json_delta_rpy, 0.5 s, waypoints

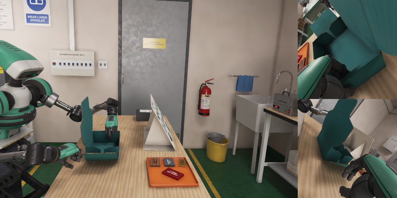R 565 -318 89, 15 46 -87, 28 83 49, 19, tips 15 30 124, 24 63 126, 6 64 125, -10 40 66, -21 39 59. L 588 114 38, 0 6 -100, -17 98 6, 5, tips 14 -32 124, 24 -52 125, 6 -52 124, -10 -43 53, -22 -42 50. Base. Camera 970 -1130 546, -11 97 -20, 99 12 3

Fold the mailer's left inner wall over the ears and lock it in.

{"right": {"position": {"x": 2.3, "y": 0.6, "z": -0.7}, "rotation": {"roll": 0.0, "pitch": 0.1, "yaw": 0.0}, "thumb": {"thumb_x": 0.3, "thumb_y": -0.7, "thumb_z": 0.0}, "index": {"index_x": 0.0, "index_y": 0.2, "index_z": 0.1}, "middle": {"middle_x": 0.0, "middle_y": 0.0, "middle_z": 0.5}, "ring": {"ring_x": -0.1, "ring_y": 0.1, "ring_z": -0.1}, "little": {"little_x": -0.2, "little_y": 0.0, "little_z": 0.3}}, "left": {"position": {"x": -0.7, "y": 1.9, "z": 2.4}, "rotation": {"roll": 0.4, "pitch": 1.1, "yaw": -0.1}, "grip": 0.00, "thumb": {"thumb_x": 1.7, "thumb_y": -13.1, "thumb_z": -3.6}, "index": {"index_x": -1.8, "index_y": 5.1, "index_z": -1.5}, "middle": {"middle_x": -0.3, "middle_y": 2.8, "middle_z": -1.2}, "ring": {"ring_x": -0.1, "ring_y": -0.2, "ring_z": 2.6}, "little": {"little_x": 0.5, "little_y": 0.0, "little_z": 0.2}}}
